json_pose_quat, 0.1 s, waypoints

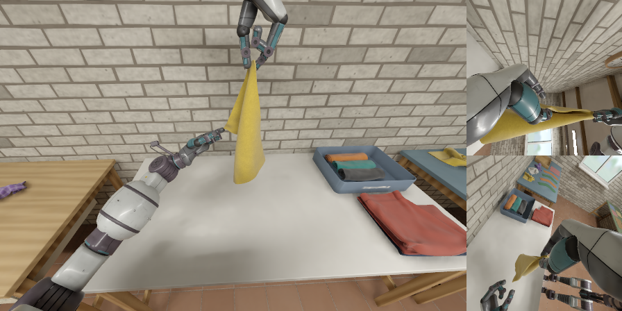R 650 -48 1430, 5 19 -98, -14 -97 -20, 0, tips 20 48 152, 25 70 154, 9 55 81. L 695 59 1198, -28 -74 62, -86 48 18, 18, tips 21 -31 153, 23 -84 155, 8 -54 93. Base. Head 0 38. Camera 175 0 1503, 79 0 -62, 0 -100 0
{"right": {"position": [0.650, -0.048, 1.430], "rotation": [0.099, -0.992, 0.073, -0.017], "gripper": 0.000, "thumb": [0.020, 0.048, 0.152], "index": [0.025, 0.070, 0.154], "middle": [0.009, 0.055, 0.081]}, "left": {"position": [0.695, 0.059, 1.198], "rotation": [0.794, 0.288, -0.328, 0.423], "gripper": 0.018, "thumb": [0.021, -0.031, 0.153], "index": [0.023, -0.084, 0.155], "middle": [0.008, -0.054, 0.093]}, "base": [0.000, 0.000, 0.000], "head": [-0.001, 0.663]}

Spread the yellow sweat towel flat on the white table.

{"right": {"position": [0.650, -0.048, 1.431], "thumb": [0.022, 0.052, 0.151], "index": [0.025, 0.066, 0.153]}, "left": {"position": [0.694, 0.056, 1.202], "rotation": [0.785, 0.271, -0.342, 0.440], "thumb": [0.021, -0.030, 0.153], "index": [0.023, -0.085, 0.155]}}
